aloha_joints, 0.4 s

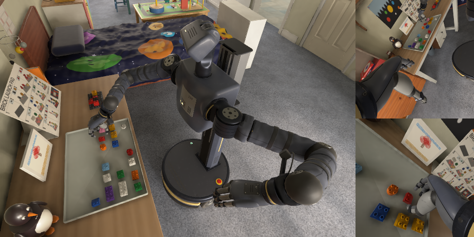R joints 54 44 -59 115 33 -90 68, 547 -193 55, 0 0 -100, 98 -20 0, 31, tips 15 15 124, 15 78 125, 6 44 74, -10 40 66, -21 39 60. L joints 91 126 -60 116 132 -92 -44, 223 470 284, 0 0 -100, -71 70 0, 96, tips 15 12 123, 21 -106 124, 4 -106 125, -13 -107 122, -28 -104 102. Torso joints 542. Base. Camera 499 571 902, -33 -58 -74, -88 48 2
[1.588, 2.194, -1.043, 2.016, 2.310, -1.614, -0.765, 1.00, 0.015, 0.012, 0.123, 0.021, -0.106, 0.124, 0.004, -0.106, 0.125, -0.013, -0.107, 0.122, -0.028, -0.104, 0.102, 0.941, 0.771, -1.028, 1.999, 0.584, -1.577, 1.180, 0.32, 0.015, 0.015, 0.124, 0.015, 0.078, 0.125, 0.006, 0.044, 0.074, -0.010, 0.040, 0.066, -0.021, 0.039, 0.060, 0.542, 0.000, 0.000, 0.000]

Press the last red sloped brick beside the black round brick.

[1.588, 2.194, -1.043, 2.016, 2.310, -1.614, -0.765, 1.00, 0.015, 0.012, 0.123, 0.021, -0.106, 0.124, 0.004, -0.106, 0.125, -0.013, -0.107, 0.122, -0.028, -0.104, 0.102, 0.899, 0.771, -1.044, 1.975, 0.541, -1.527, 1.185, 0.22, 0.015, 0.022, 0.124, 0.015, 0.070, 0.125, 0.006, 0.043, 0.073, -0.010, 0.040, 0.066, -0.021, 0.039, 0.059, 0.542, 0.000, 0.000, 0.000]
